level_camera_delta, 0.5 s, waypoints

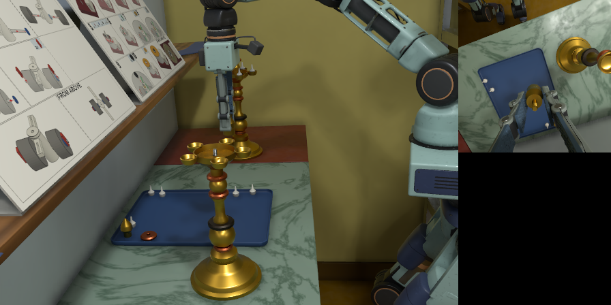R -29 324 1066, -1 100 0, -20 0 -98, 28. Base. Camera 630, -3 36 93, 100 7 0

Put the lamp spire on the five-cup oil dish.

R492407380500432500474
